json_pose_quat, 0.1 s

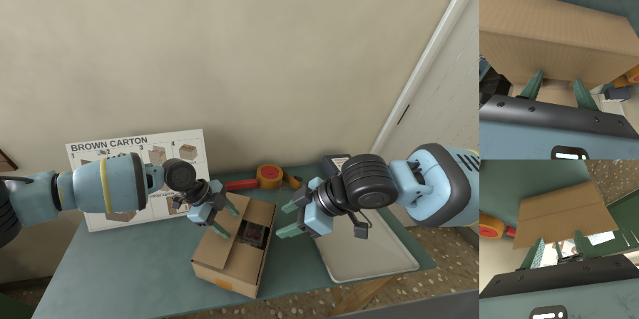R 360 -160 205, 26 47 -85, -88 47 -2, 60. L 421 -32 128, -18 -54 -82, 88 -47 11, 59. Base. Head -9 40. Camera 111 -13 621, 76 -11 -64, -15 -99 0
{"right": {"position": [0.360, -0.160, 0.205], "rotation": [0.242, -0.497, 0.822, 0.137], "gripper": 0.060}, "left": {"position": [0.421, -0.032, 0.128], "rotation": [0.199, 0.826, 0.478, -0.226], "gripper": 0.059}, "base": [0.000, 0.000, 0.000], "head": [-0.149, 0.701]}

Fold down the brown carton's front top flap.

{"right": {"position": [0.364, -0.152, 0.186], "rotation": [0.255, -0.496, 0.817, 0.145]}, "left": {"position": [0.421, -0.032, 0.125], "rotation": [0.198, 0.826, 0.477, -0.225], "gripper": 0.060}}
